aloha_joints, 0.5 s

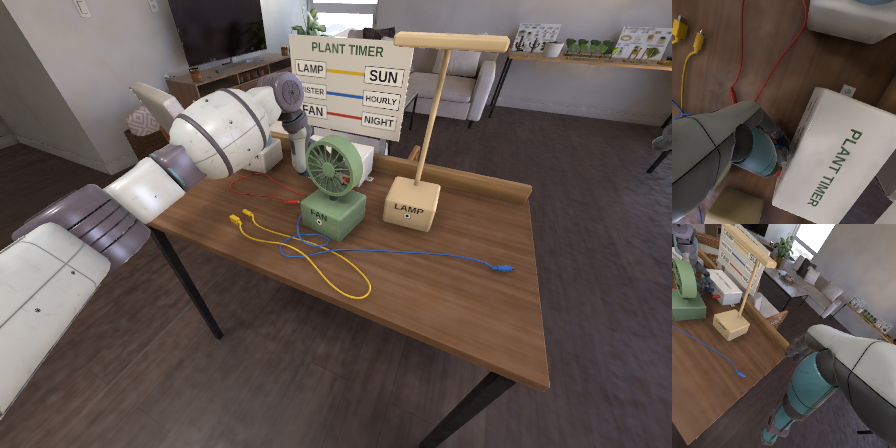R joints 129 88 -57 131 89 -90 42, 535 -396 315, 0 0 -100, 100 0 0, 119, tips 21 -14 152, 30 130 154, 6 130 155. L joints 107 26 -58 69 78 -87 160, 962 68 63, 42 -75 -52, 36 -39 85, 0, tips 24 -69 144, 31 -92 159, 9 -54 93. Torso joints 295. Base. Camera 257 7 452, 75 5 -66, 7 -100 0
[1.866, 0.455, -1.007, 1.203, 1.369, -1.521, 2.794, 0.00, 0.024, -0.069, 0.144, 0.031, -0.092, 0.159, 0.009, -0.054, 0.093, 2.256, 1.536, -1.000, 2.281, 1.551, -1.578, 0.740, 1.00, 0.021, -0.014, 0.152, 0.030, 0.130, 0.154, 0.006, 0.130, 0.155, 0.295, 0.000, 0.000, 0.000]

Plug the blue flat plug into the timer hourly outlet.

[1.854, 0.470, -1.002, 1.235, 1.370, -1.517, 2.804, 0.00, 0.027, -0.073, 0.143, 0.030, -0.078, 0.157, 0.009, -0.054, 0.093, 2.256, 1.536, -1.000, 2.281, 1.551, -1.577, 0.739, 1.00, 0.021, -0.014, 0.152, 0.030, 0.130, 0.154, 0.006, 0.130, 0.155, 0.295, 0.000, 0.000, 0.000]
